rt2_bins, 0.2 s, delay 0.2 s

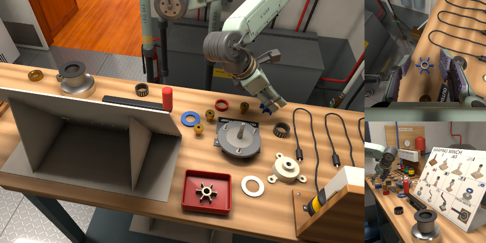R 503 346 61, -24 65 -73, 94 35 0, 60. Base. Camera 1083 185 587, -63 -10 -77, -18 98 2

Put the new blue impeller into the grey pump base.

0 128 127 118 124 127 128 127 128 128 128
